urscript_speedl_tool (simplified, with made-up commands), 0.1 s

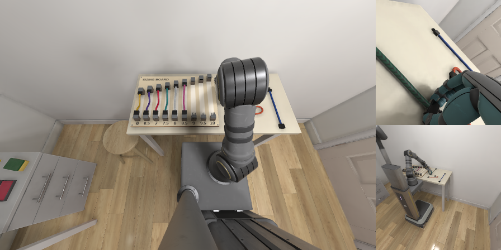R 261 603 407, 0 100 0, 100 0 -6, 21, tips 12 22 104, 18 55 106, 4 56 105. Base. Head 0 66. Camera 1415, 0 91 41, 100 0 0

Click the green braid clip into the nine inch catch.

speedl(in_tool([0.021, -0.002, -0.060, 0.00, 0.00, -0.18]), a=5)
rq_move(236)
set_thumb([0.000, 0.000, 0.000])
set_index([0.000, 0.000, 0.000])
set_middle([0.000, 0.000, 0.000])
set_base([0.000, 0.000, 0.00])
set_head([0.00, 0.00])
